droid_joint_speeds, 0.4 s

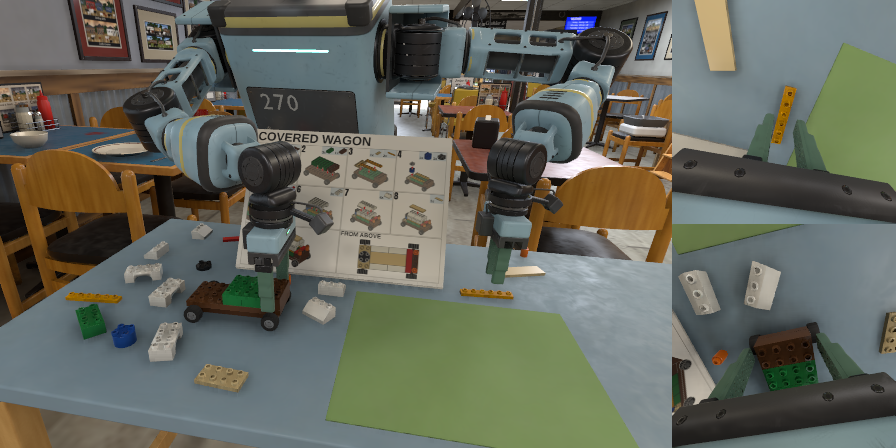R joints 92 -7 -88 67 -114 85 154, 466 108 49, 0 1 -100, 98 19 0, 79. L joints 109 99 -119 128 -114 61 -41, 269 458 50, 1 0 -100, 97 25 1, 26. Torso joints 414. Base. Camera 982 383 401, -88 -29 -37, -32 95 2

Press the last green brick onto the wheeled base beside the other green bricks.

[0.09, 0.04, 0.07, 0.13, 0.06, 0.12, 0.05, 0.26, 0.00, 0.00, 0.00, 0.00, 0.00, 0.00, 0.00, 0.76, 0.000, 0.000, 0.000, 0.000]
